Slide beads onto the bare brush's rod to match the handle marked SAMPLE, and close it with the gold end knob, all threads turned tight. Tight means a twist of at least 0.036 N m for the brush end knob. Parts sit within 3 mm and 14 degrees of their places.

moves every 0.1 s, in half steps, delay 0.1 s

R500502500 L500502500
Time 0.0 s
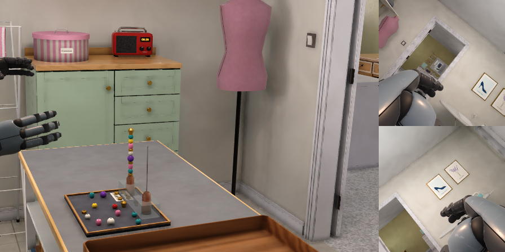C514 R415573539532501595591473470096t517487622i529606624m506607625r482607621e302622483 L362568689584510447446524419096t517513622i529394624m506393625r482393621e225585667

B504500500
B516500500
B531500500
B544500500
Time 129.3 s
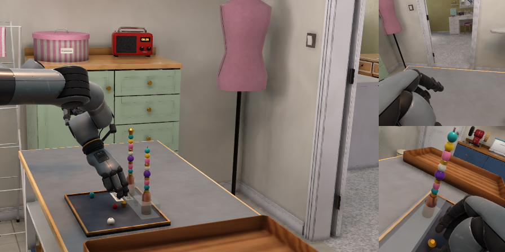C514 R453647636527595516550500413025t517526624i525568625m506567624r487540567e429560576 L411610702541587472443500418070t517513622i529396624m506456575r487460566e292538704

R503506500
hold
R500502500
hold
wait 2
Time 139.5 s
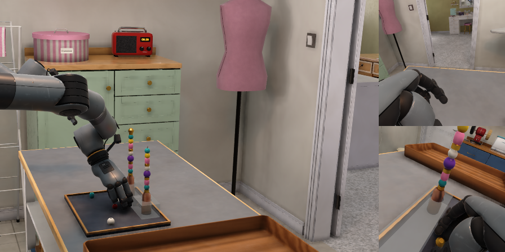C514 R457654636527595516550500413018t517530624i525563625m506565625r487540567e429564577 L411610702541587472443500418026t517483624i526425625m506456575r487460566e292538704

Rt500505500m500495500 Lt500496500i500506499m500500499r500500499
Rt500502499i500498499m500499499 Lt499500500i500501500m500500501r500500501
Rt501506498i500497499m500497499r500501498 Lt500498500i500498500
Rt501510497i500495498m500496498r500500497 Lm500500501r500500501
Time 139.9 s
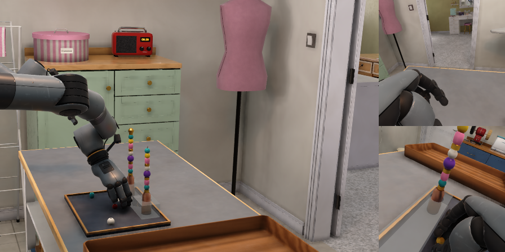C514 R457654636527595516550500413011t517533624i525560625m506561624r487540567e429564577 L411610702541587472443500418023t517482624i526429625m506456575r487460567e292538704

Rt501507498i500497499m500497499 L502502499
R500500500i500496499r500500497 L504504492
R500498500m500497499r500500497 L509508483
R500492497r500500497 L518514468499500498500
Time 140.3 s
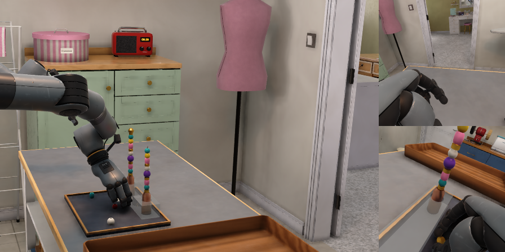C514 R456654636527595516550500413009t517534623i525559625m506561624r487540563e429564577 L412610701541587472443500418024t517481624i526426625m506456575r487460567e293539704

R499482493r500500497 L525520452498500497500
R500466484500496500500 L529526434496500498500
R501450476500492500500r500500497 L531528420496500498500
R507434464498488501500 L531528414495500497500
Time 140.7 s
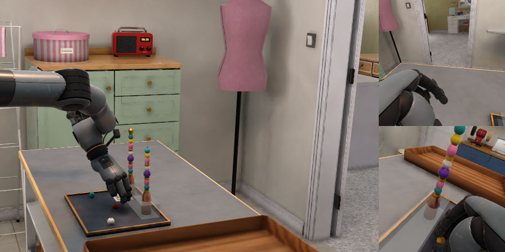C514 R456648634527595516552500414009t517534623i525559625m506561624r487540560e430561574 L418615689542585470443499418024t517481624i526426625m506456575r487460567e299545708

R511422456498484501500t500508498m500496499r500501498 L532528411492500496500
R516416452500480500500i500495498m500496498 L533530410491500495500e567566513
R518414452500474500500t501509497r500501499 L534530411491500495500e572568504
R524414456498470501500m500495498r500501499 L538528413491500495500e574568497
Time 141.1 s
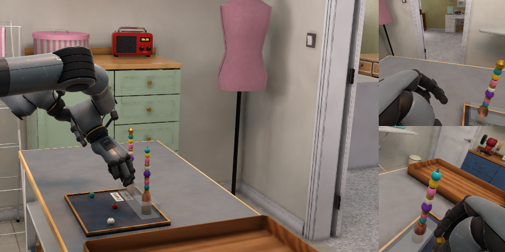C514 R459631624524595520563500422009t516534623i525559624m506561624r487541558e435546561 L425621670545582465443496418024t517481624i526426625m506456575r487460567e312560712

R530412461498468501500r500501499 L543532415491498495500
R536414474500470500500r500501499 L550532422491498495500
R538418487500472500500 L556534425491500495500
R538436506498476501500 L560534434491500495500e572556468
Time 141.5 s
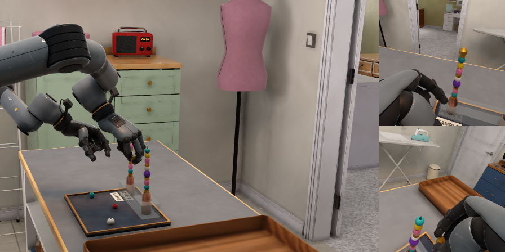C514 R466612617519595525579500439009t517534623i525559624m506561624r486542557e435533542 L436627651548578459443493418024t517481624i526426625m506456575r487460567e329576710

R533452520500482500500t501508498i500496499 L565536441489500493500e570550462
R523470523500490500500t501506499i500497500m500497499 L570538450491500495500e565546459
R515484519500494500500 L570540457492500496500e559542456
R506494511 L564536465493500495500e549534459
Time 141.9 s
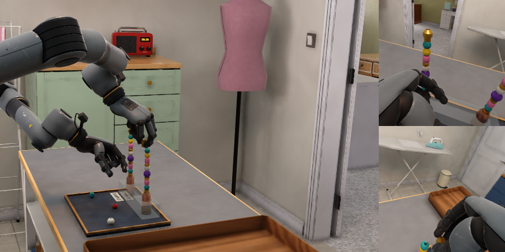C514 R472602621515595526586500449009t517534623i525559625m506561624r486542556e433529538 L451635638551573454442489419024t517481624i526426625m506456575r487460567e344587702

Ri500496499 L550530473495500497500e537526466
L532522482e524516476
L519516492499498498500e513510484
L509510498
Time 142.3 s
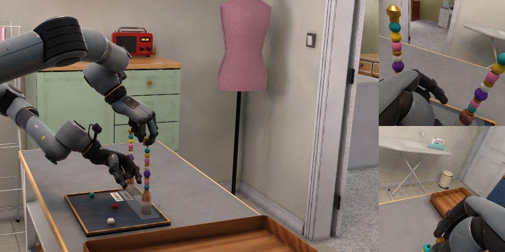C514 R472601622515595527586500450009t517534623i525559625m506561624r486542556e433529538 L461641632552571452442488419024t517481624i526426625m506456575r487460567e353593694

hold
hold
R503504510496500495500
R503504520492500493500
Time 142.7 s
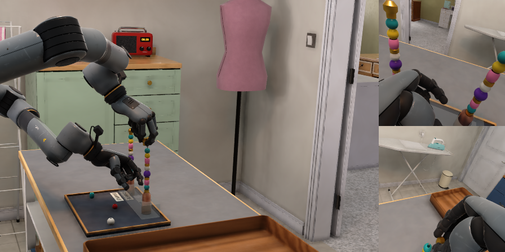C514 R472602622516595526586500450009t517534623i525559625m506561624r486542556e433529538 L461641632553570452443488419024t517481624i526426625m506456575r487460567e354594693

R505504522492500493500
R504504518493500495500
hold
R500502500
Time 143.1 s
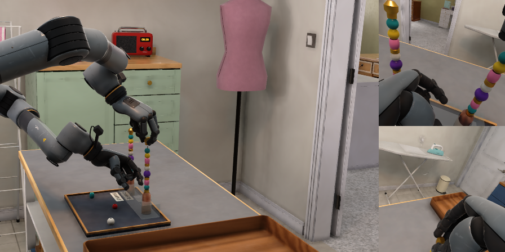C514 R473602626520596521586493450009t517534623i525559625m506561624r486542556e433529545 L461641633553570452443488419024t517481624i526426625m506456575r487460567e354594693

hold
hold
R501502502
R501504502
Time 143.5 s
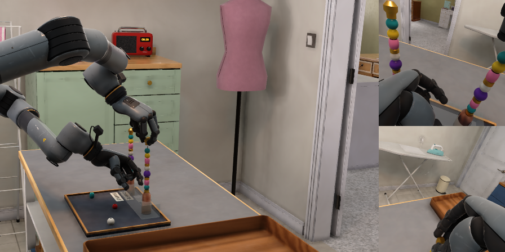C514 R473602626520596521586493450009t517534623i525559625m506561624r486542556e433529546 L461641632553570452443488419024t517481624i526426625m506456575r487460567e354594693

R502506499
R500506497
R500504497
R500504500
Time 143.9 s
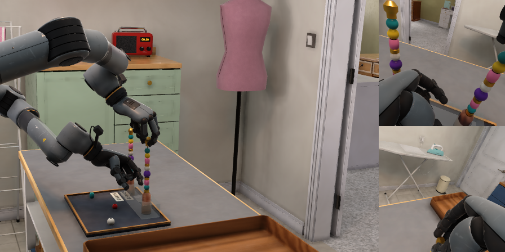C514 R474603626520596521586493450009t517534623i525559625m506561624r486542556e433530546 L461641632553570452443488419024t517481624i526426625m506456575r487460567e354594693

R500506500
hold
hold
hold
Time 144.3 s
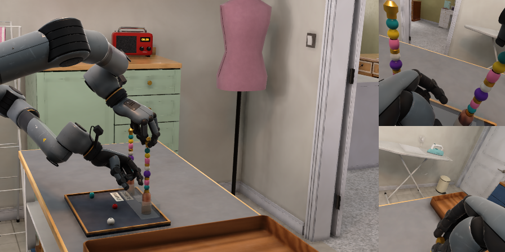C514 R474604626520596521586493450009t517534623i525559625m506561624r486542556e433530546 L461641632553570452443488419024t517481624i526426625m506456575r487460567e354594693

hold
R498504501 L503504498
R498506501 L508506494
L514508489
L520512487
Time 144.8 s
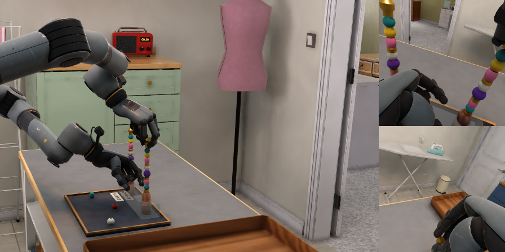C514 R474604626520596521586493450009t517534623i525559625m506561624r486542556e434530546 L463642632553570452443488419024t517481624i526426625m506456575r487460567e355594692

L526516482
L528518478
L527518479
L523514484
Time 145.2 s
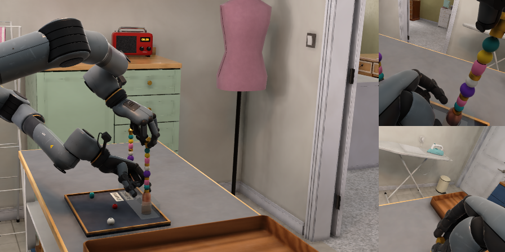C514 R474604626520596521586493450009t517534623i525559625m506561624r486542556e433530546 L468645627552570452443488419024t517481624i526426625m506456575r487460567e359597687

L515510490e516498488
L508506494
L505504496
hold
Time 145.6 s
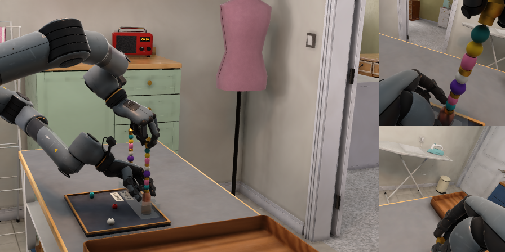C514 R474604626520596521586493450009t517534623i525559625m506561624r486542556e433530546 L471647625553570452443488419024t517481624i526426625m506456575r487460567e363597684

L500500500
Lt500497500i500504500
Lt500494500i500506500
hold
Lt500495500i500506500
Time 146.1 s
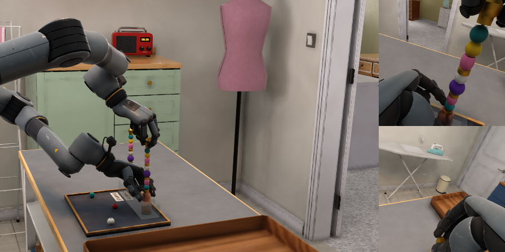C514 R474604626520596521586493450009t517534623i525559625m506561624r486542556e433530546 L472647625553570452443488419018t517478624i526430625m506456575r487460567e363597684

Lt500496500i500506500
Lt500496500i500506500
Lt500496500i500501500
Lt500496500
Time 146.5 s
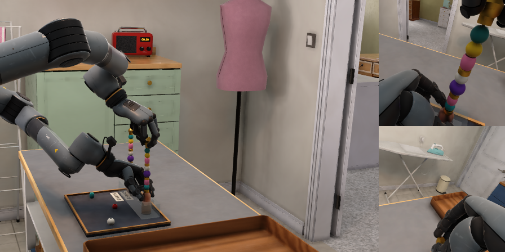C514 R474604626520596521586493450009t517534623i525559625m506561624r486542556e433530546 L472647625553570452443488419011t517473624i525435626m506456575r487460567e363597684

Lt500498499i500506498m500500499r500500499
Lt500495498i499511497m500500497r500500497
Lt501491497i499514496
Lm500500497r500500497
Lt501490498m500500497r500500497
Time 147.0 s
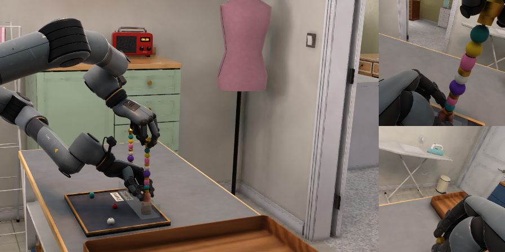C514 R474604626520596521586493450009t517534624i525559625m506561624r486542556e433530546 L472647625553570452443488419010t517472623i525437625m506456573r487460565e363597684

Lm500500497r500500497
Lm500500497r500500497
Lm500500497r500500497
hold
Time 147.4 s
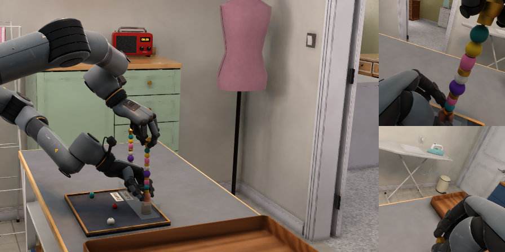C514 R474604626520596521586493450009t517534624i525559625m506561624r486542556e433530546 L472647625553570452443488419009t516472623i525436625m506456569r487460560e363597684

R500502500500502500500 Lt502491498m500500497r500499497
R500502500500516500500
R498502501500532500500 Lm500500497r500499498
R497502502500538500500t501508498i500496498
R498502504500538500500t501509498i500495498m500496499
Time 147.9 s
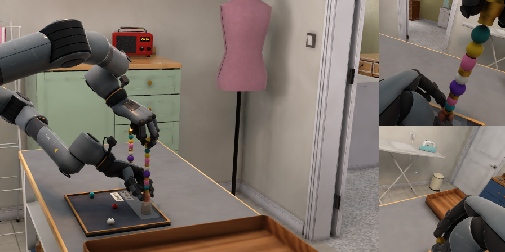C514 R474604626522596519579493440009t517534624i525559625m506561624r486542556e433531550 L472647625553570452443488419009t516472623i525436625m506456566r487459558e363597684

R500502503500538500500t501510497m500496498 Lm500499499r500499499
R500502500500538500500t501511496i500494498m500495498
R500502500500538500500
R498502501500538500500
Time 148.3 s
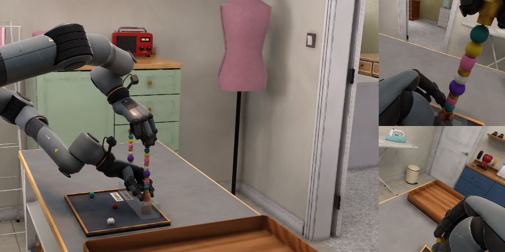C514 R474604626527596512559494419009t517534623i525558624m506561624r486542556e433534558 L472647625553570452443488419010t517472623i525437625m506455564r486458557e363597684

R500502503500538500500t502513496i500493497m500494497
R500502503500538500500t502515495i499492497m500493497
R500502500500538500500t502514496i500493498e489514544
R500502500500538500500t502517494i499492497m500492497e484506544
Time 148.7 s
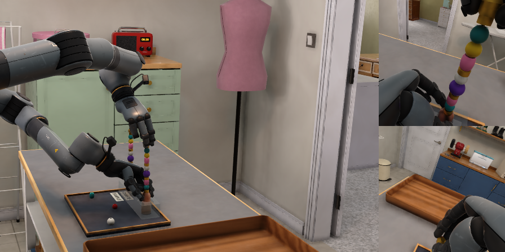C514 R474604626529596504532494406008t516535623i524558624m506560624r486542556e431538567 L472647625553570452443488419010t516472623i525437625m506455564r486457556e363597684

R501502502500538500500
R501502502500534500500e484512541
R500502500500522500500t503516495
hold
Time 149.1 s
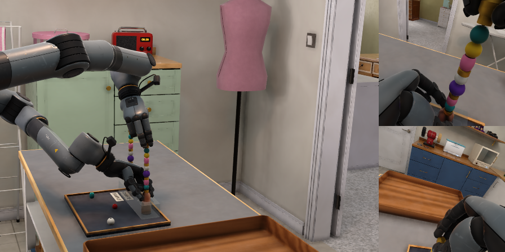C514 R474604626528596495505494400008t516535623i524558624m506560624r486542556e428540576 L472647625553570452443488419010t516472623i525437625m506455564r486457556e363597684

Rt502513496i500494498m500493497
Rt502510497i500495498m500495498
Rt501507498i500496499m500496499
Rt500503500i500498500m500499500
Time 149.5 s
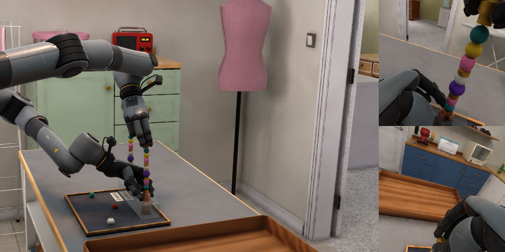C514 R474604626528596495501494400008t517535623i525558624m506560624r486542556e427541577 L472647625553570452443488419010t516472623i525437625m506455564r486457556e363597684

Rt500499500i500500499m500501500
Ri500501500
Rt500499500i500502500m500502500
Rt500498500i500502500m500502500
